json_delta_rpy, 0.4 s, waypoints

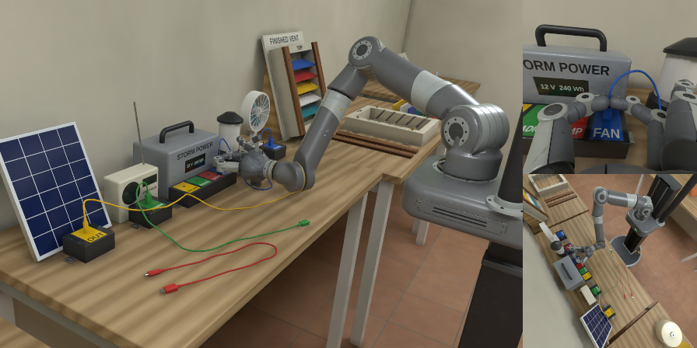R 773 13 86, 100 2 -4, 2 -100 3, 0, tips 0 -13 157, 30 113 167, 0 9 159, -30 114 166. Base. Camera -93 1257 646, 46 -81 -37, -85 -52 9

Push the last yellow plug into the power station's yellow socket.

{"arm": {"position": {"x": -7.8, "y": -0.2, "z": 1.7}, "rotation": {"roll": -3.9, "pitch": -0.2, "yaw": 0.0}, "grip": 0.14, "thumb": {"thumb_x": 0.0, "thumb_y": -9.8, "thumb_z": 0.6}, "index": {"index_x": 0.0, "index_y": 9.6, "index_z": -8.0}, "middle": {"middle_x": 0.0, "middle_y": 12.1, "middle_z": 0.6}, "ring": {"ring_x": 0.0, "ring_y": 10.3, "ring_z": -8.6}}, "base": {"forward": 0.1, "left": 0.0, "turn_left": 0.0}}
